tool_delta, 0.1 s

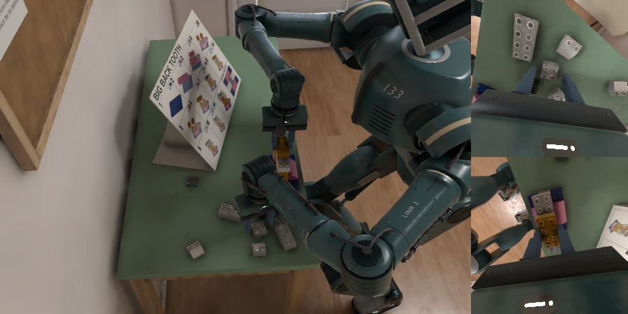R 98 852 779, 0 100 -1, -100 0 -4, 30. L 30 939 587, 0 100 0, -93 0 -38, 51. Base. Camera 1694, -2 76 65, 100 3 0

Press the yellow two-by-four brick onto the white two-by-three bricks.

R500500502500500500521 L500500515500500501468 B500500500
